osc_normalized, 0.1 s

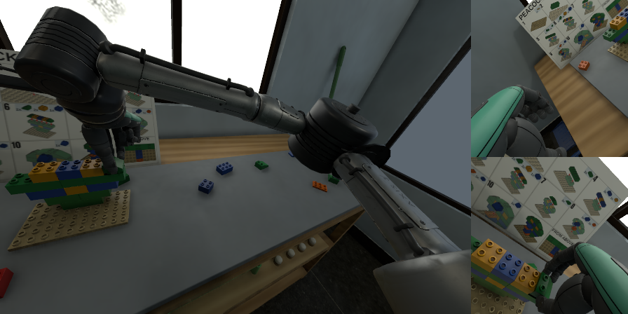R 595 25 122, 2 -1 -100, 100 -3 2, 26, tips 15 25 124, 24 66 126, 6 66 125, -10 42 56, -22 42 51. L 400 419 217, -1 0 -100, -100 9 1, 53, tips 15 -13 125, 21 -81 125, 4 -81 126, -12 -82 122, -27 -84 109. Base. Head -28 12. Camera 258 -44 343, 71 -47 -52, -44 -88 18

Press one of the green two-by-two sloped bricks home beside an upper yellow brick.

[-0.003, 0.008, -0.014, 0.000, 0.000, 0.000, 0.77, 0.000, 0.000, 0.000, 0.000, 0.000, 0.000, 0.000, 0.000, 0.000, 0.000, 0.000, 0.000, 0.000, 0.000, 0.000, 0.000, 0.000, 0.000, 0.000, 0.000, 0.000, -0.11, 0.000, 0.000, 0.000, 0.000, 0.000, 0.000, 0.000, 0.000, 0.000, 0.000, 0.000, 0.000, 0.000, 0.000, 0.000, 0.000, 0.000, 0.000, 0.000, 0.000]
